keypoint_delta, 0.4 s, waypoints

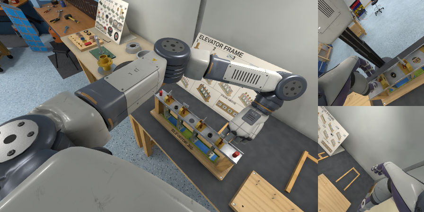R 580 149 -54, 0 100 0, 56 0 83, 96, tips 15 -12 123, 21 106 124, 4 106 125, -13 107 122, -28 104 102. L 253 464 230, 0 100 1, 78 -1 63, 22, tips 15 -28 125, 24 -66 125, 6 -65 125, -10 -40 63, -22 -39 57. Base. Camera 705, 0 79 62, 100 0 0

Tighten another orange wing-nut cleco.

R499500501500500500500500500 L499498502466500519533500478t500500500i500500501m500501499r500500503l501500502 B500500500
